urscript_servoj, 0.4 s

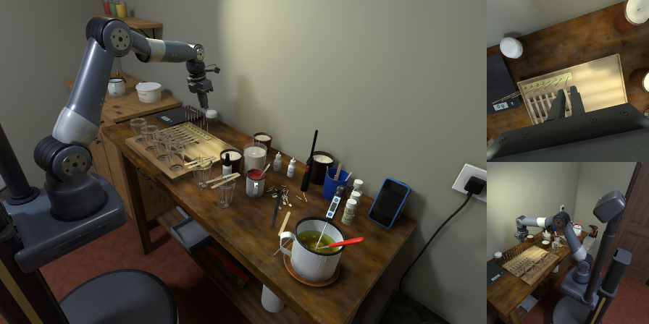R joints -10 40 59 -2 69 11, 635 96 177, 19 -1 -98, 0 -100 1, 13. Torso joints 532. Base. Camera -57 -816 618, 61 58 -54, 71 -70 4
servoj([-0.1789, 0.7063, 1.0352, -0.0429, 1.2115, 0.1946])
rq_move(225)
set_torso([0.532])
set_base([0.000, 0.000, 0.0000])

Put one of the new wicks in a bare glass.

servoj([-0.1750, 0.7508, 0.9771, -0.0410, 1.2190, 0.1889])
set_base([0.000, 0.000, 0.0001])
